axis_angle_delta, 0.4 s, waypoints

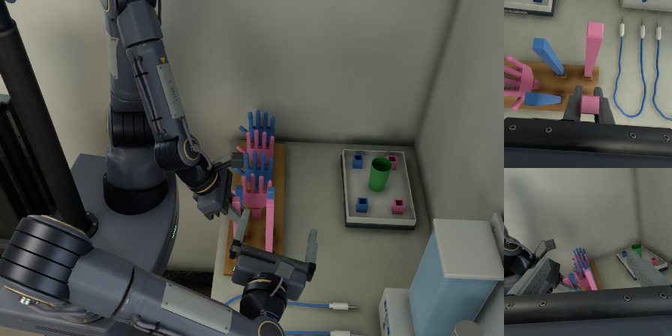R 448 -98 367, -2 100 -7, 98 0 -21, 110. L 346 48 192, 53 8 -85, 14 -99 0, 15. Base. Camera 518 -654 1112, -14 67 -73, 98 20 -1

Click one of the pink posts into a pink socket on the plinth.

right position: 0.0 0.0 0.0; rotation: -0.60 -0.80 0.02 0.1
left position: 2.9 2.5 15.5; rotation: -0.78 -0.54 -0.32 0.1; gripper: 0.0
base: 0.0 0.0 0.0
